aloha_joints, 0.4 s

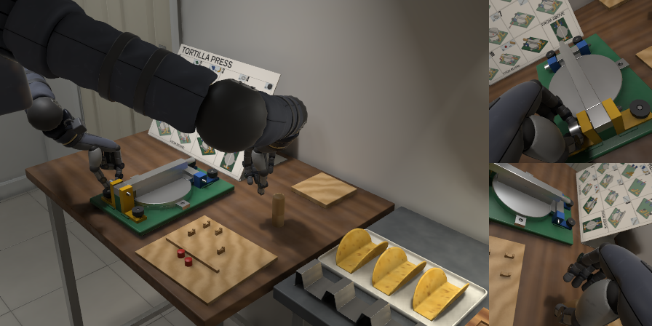R joints 56 58 -80 88 104 -44 -55, 509 -250 130, 0 0 -100, 34 94 0, 31, tips 15 23 124, 21 70 126, 4 70 126, -13 70 122, -28 72 109. L joints 44 35 -108 124 -7 -82 116, 320 49 78, 2 -22 -98, -100 -8 0, 3, tips 15 -34 124, 16 -60 125, 6 -45 63, -10 -42 56, -22 -42 51. Torso joints 921. Base. Camera -185 -988 699, 59 66 -46, 75 -66 0
[0.763, 0.607, -1.886, 2.170, -0.123, -1.437, 2.030, 0.04, 0.015, -0.034, 0.124, 0.016, -0.060, 0.125, 0.006, -0.045, 0.063, -0.010, -0.042, 0.056, -0.022, -0.042, 0.051, 0.978, 1.004, -1.404, 1.543, 1.808, -0.771, -0.966, 0.33, 0.015, 0.023, 0.124, 0.021, 0.070, 0.126, 0.004, 0.070, 0.126, -0.013, 0.070, 0.122, -0.028, 0.072, 0.109, 0.921, 0.000, 0.000, 0.000]

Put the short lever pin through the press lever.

[0.777, 0.586, -1.897, 2.164, -0.111, -1.448, 2.040, 0.00, 0.018, -0.058, 0.114, 0.021, -0.035, 0.113, 0.006, -0.045, 0.063, -0.011, -0.042, 0.057, -0.022, -0.042, 0.051, 0.978, 1.005, -1.403, 1.543, 1.810, -0.772, -0.967, 0.33, 0.016, 0.023, 0.124, 0.021, 0.071, 0.126, 0.004, 0.071, 0.126, -0.013, 0.070, 0.122, -0.028, 0.072, 0.109, 0.920, 0.000, 0.000, 0.000]
